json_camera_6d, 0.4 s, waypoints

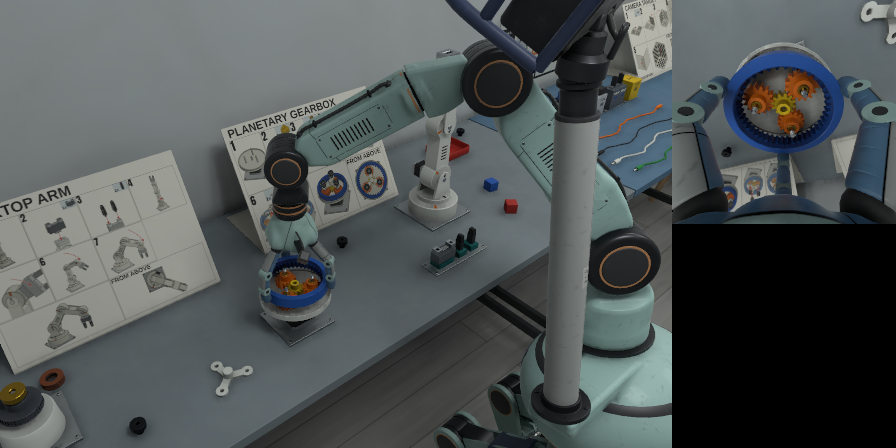R -80 101 1061, 0 82 57, -98 -12 18, 125, tips 0 -71 147, 61 35 147, -61 34 147. Base. Camera 1586, -1 -82 -58
{"arm": {"position": [-0.080, 0.101, 1.061], "rotation": [-0.213, 0.561, -0.800, -0.977, -0.120, 0.177], "gripper": 0.125, "thumb": [0.000, -0.071, 0.147], "index": [0.061, 0.035, 0.147], "middle": [-0.061, 0.034, 0.147]}, "base": [0.000, 0.000, 0.000]}

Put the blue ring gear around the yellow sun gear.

{"arm": {"position": [-0.080, 0.109, 1.066], "rotation": [-0.213, 0.561, -0.800, -0.977, -0.119, 0.177], "gripper": 0.110, "thumb": [-0.002, -0.061, 0.149], "index": [0.046, 0.027, 0.149], "middle": [-0.044, 0.026, 0.149]}, "base": [0.000, 0.000, 0.000]}
